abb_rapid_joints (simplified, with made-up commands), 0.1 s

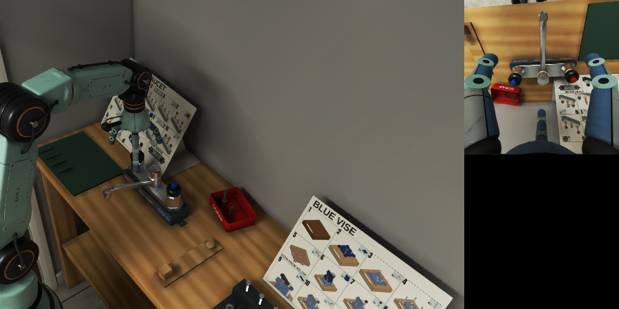R joints -12 2 95 -2 75 -43, 411 80 250, -1 0 -100, 57 82 -1, 142, tips 0 -82 146, 71 41 147, -71 41 146. Torso joints 254. Base. Camera -189 -810 1125, 59 50 -63, 71 -70 11
MoveAbsJ [-11.7,2.1,94.8,-2.1,74.8,-42.8], v10, fine, tool0;
g_MoveTo 142.1;
Set_thumb [0.0,-82.2,146.3];
Set_index [71.3,41.0,146.7];
Set_middle [-71.4,41.3,146.4];
Set_torso [253.9];
Set_base [0.0,0.0,0.0];

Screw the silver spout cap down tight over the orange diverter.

Stop;
